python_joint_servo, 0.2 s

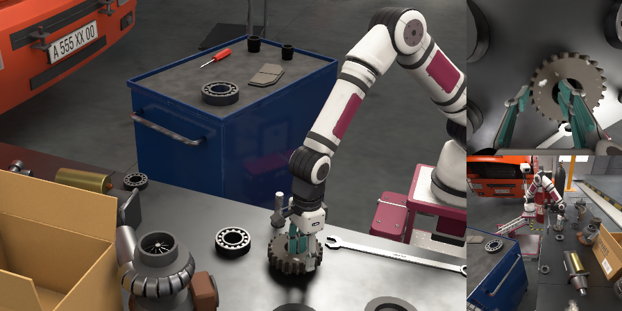R joints 53 40 20 102 -17 41 -160, 706 -319 49, 2 2 -100, -70 -72 -3, 51. Torso joints 386. Camera 1701 -76 924, -79 -34 -51, -39 92 0
arm.servo_j([0.922, 0.691, 0.354, 1.783, -0.301, 0.716, -2.784])
arm.gripper.move(0.051)
torso.move(0.386)

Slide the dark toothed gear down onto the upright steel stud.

arm.servo_j([0.921, 0.606, 0.370, 1.755, -0.287, 0.826, -2.782])
arm.gripper.move(0.041)
